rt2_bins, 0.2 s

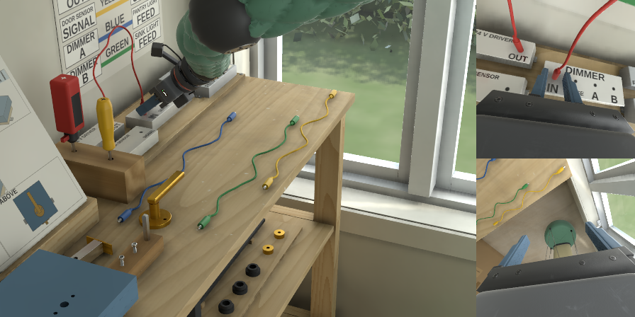R 637 -68 341, 0 0 -100, 0 -100 0, 110. L 975 297 61, 73 22 -65, 29 -96 0, 30. Camera -252 1356 795, 59 -65 -48, -75 -66 -2

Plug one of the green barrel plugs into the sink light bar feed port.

0 128 128 128 128 128 128 0 121 126 135 127 128 129 186
